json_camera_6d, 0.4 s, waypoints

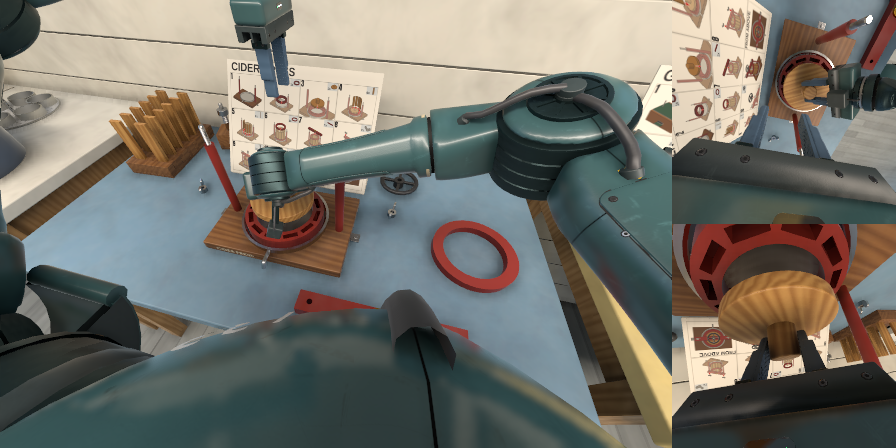R -123 -83 545, -18 -7 98, -97 19 -16, 37. L -105 -254 444, 1 64 77, -24 75 -62, 42. Base. Head 14 51. Camera 1215, 0 -63 -77
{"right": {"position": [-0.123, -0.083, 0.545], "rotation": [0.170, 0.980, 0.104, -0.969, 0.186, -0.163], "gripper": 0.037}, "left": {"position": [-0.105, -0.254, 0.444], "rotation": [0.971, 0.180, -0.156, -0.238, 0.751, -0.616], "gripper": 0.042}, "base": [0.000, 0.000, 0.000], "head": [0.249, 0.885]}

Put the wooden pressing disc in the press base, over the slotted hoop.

{"right": {"position": [-0.123, -0.072, 0.551], "rotation": [0.150, 0.984, 0.095, -0.975, 0.163, -0.150], "gripper": 0.000}, "left": {"position": [-0.106, -0.254, 0.444], "rotation": [0.971, 0.180, -0.156, -0.238, 0.751, -0.616], "gripper": 0.042}, "base": [0.000, 0.000, 0.000], "head": [0.247, 0.885]}
